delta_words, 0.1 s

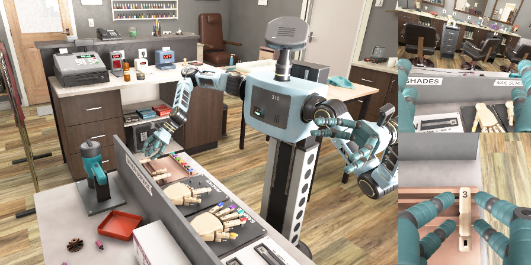R -221 649 1152, -61 70 -38, -53 0 85, 20, tips 19 -18 131, 19 18 131, -19 19 131, -19 -18 131. L 320 310 607, -96 7 -26, -27 -24 93, 112, tips 19 66 131, 19 -66 131, -19 -66 131, -19 66 131. Base. Camera 704, 1 42 91, 100 -1 0

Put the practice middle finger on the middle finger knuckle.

R down 9 open 1i500500500m500500500r500500500 L right 0 tipaway 0 B500500500
